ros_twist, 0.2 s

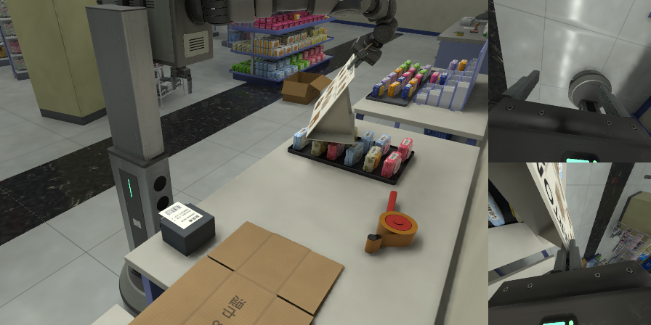R 611 -513 1141, 24 57 -79, -30 81 50, 3. L 506 384 908, -1 0 -100, 0 -100 0, 110. Base. Camera -800 -978 1494, 71 51 -49, 58 -81 0

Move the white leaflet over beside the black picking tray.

right_twist: {linear: {x: -0.002, y: -0.002, z: -0.001}, angular: {x: 0.00, y: 0.00, z: 0.00}}
right_gripper: {position: 0.000}
left_twist: {linear: {x: 0.003, y: 0.000, z: -0.003}, angular: {x: 0.00, y: 0.00, z: 0.00}}
left_gripper: {position: 0.110}
cmd_vel: {linear: {x: 0.118, y: 0.002}, angular: {z: 0.20}}
